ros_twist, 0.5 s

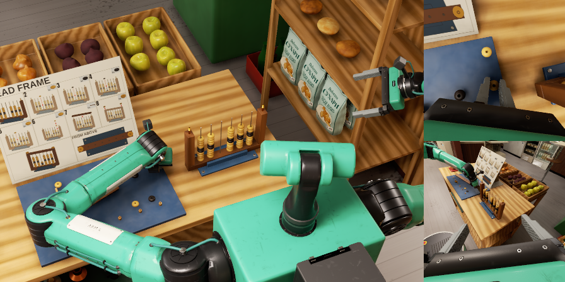R 413 -375 359, 51 70 -50, 86 -45 25, 110. L 632 152 28, 38 -14 -91, -34 -94 1, 19. Base. Camera -590 475 1588, 61 -25 -75, -36 -93 2

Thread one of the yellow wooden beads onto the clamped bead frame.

right_twist: {linear: {x: 0.000, y: 0.000, z: 0.000}, angular: {x: 0.00, y: 0.00, z: 0.00}}
right_gripper: {position: 0.110}
left_twist: {linear: {x: -0.003, y: -0.020, z: 0.141}, angular: {x: 0.00, y: 0.00, z: -0.03}}
left_gripper: {position: 0.016}
cmd_vel: {linear: {x: 0.000, y: 0.000}, angular: {z: 0.000}}
